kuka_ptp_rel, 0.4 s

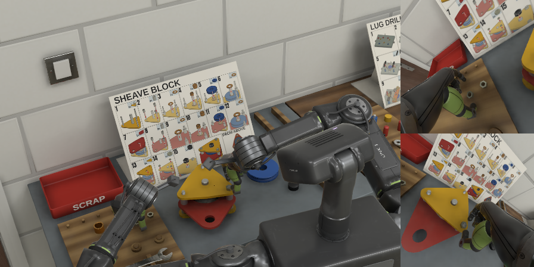R joints 112 1 -89 103 -104 94 -79, 394 104 97, -1 0 -100, 100 1 -1, 13, tips 17 27 106, 17 67 107, 6 43 74, -10 40 66, -22 39 59. L joints 72 86 -64 126 61 -76 60, 423 377 23, 3 0 -100, -95 -30 -2, 41, tips 16 -14 120, 15 -95 122, 7 -44 69, -10 -41 61, -22 -40 55. Torso joints 305. Base. Camera -752 471 1178, 78 -19 -60, -28 -96 -5

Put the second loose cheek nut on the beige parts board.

R: PTP_REL {A1 0.08, A2 -0.11, A3 0.06, A4 0.01, A5 0.05, A6 0.10, A7 0.09}
R: GRIP(8.2)
R: SET_thumb({thumb_x 0.2, thumb_y 2.4, thumb_z -0.1})
R: SET_index({index_x 0.0, index_y -1.4, index_z 0.6})
R: SET_middle({middle_x -1.0, middle_y -0.2, middle_z 0.2})
R: SET_ring({ring_x -0.5, ring_y 0.0, ring_z 1.3})
L: PTP_REL {A1 0.01, A2 0.19, A3 0.03, A4 0.10, A5 0.08, A6 0.09, A7 -0.03}
L: GRIP(62.3)
L: SET_thumb({thumb_x 0.9, thumb_y 2.3, thumb_z -0.2})
L: SET_index({index_x -1.1, index_y 9.9, index_z 0.4})
L: SET_middle({middle_x 0.0, middle_y 0.2, middle_z 1.5})
L: SET_ring({ring_x 0.0, ring_y -0.1, ring_z 4.1})
L: SET_little({little_x -0.3, little_y 0.7, little_z 2.8})
SET_base({forward 0.3, left 0.0, turn_left -0.04})
